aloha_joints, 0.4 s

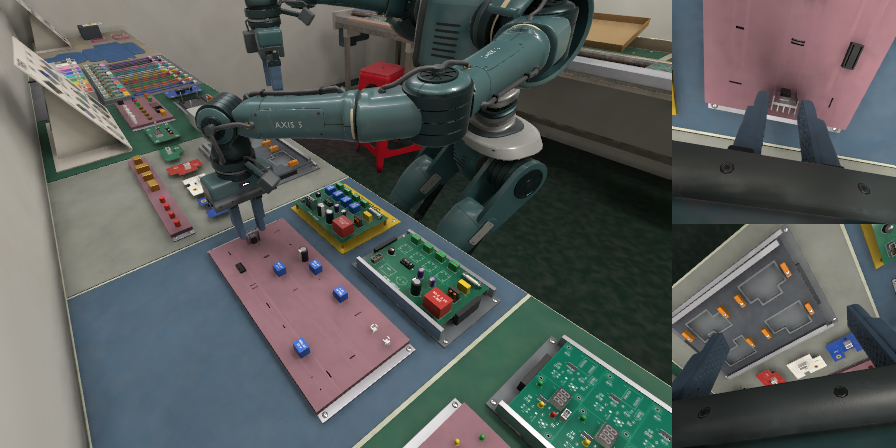R joints 98 14 -83 80 -84 100 -113, 485 -22 205, 0 0 -100, 0 100 0, 110. L joints 83 31 -87 60 85 -86 -41, 595 241 46, 0 -1 -100, 94 34 0, 28. Torso joints 339. Base. Camera 572 768 454, -20 -75 -63, -96 29 -4
[1.441, 0.540, -1.521, 1.050, 1.489, -1.498, -0.717, 0.25, 1.712, 0.248, -1.445, 1.401, -1.461, 1.750, -1.969, 1.00, 0.339, 0.000, 0.000, 0.000]

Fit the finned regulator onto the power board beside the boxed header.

[1.427, 0.536, -1.521, 1.041, 1.483, -1.485, -0.721, 0.25, 1.712, 0.248, -1.445, 1.401, -1.461, 1.750, -1.969, 1.00, 0.339, 0.000, 0.000, 0.000]
